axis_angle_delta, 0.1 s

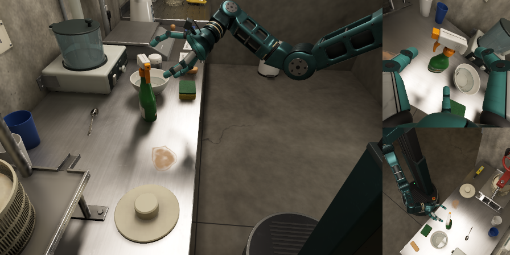R 191 628 1096, -18 83 -53, 98 18 -5, 126, tips 0 -71 153, 62 36 153, -62 36 153. Camera -531 509 1451, 77 4 -64, 7 -100 2

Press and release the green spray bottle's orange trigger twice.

position: 0.8 0.6 -0.2; rotation: 0.34 -0.49 -0.80 1.6; gripper: 12.6; thumb: 0.0 0.0 0.0; index: 0.1 0.0 0.0; middle: 0.0 0.1 0.0
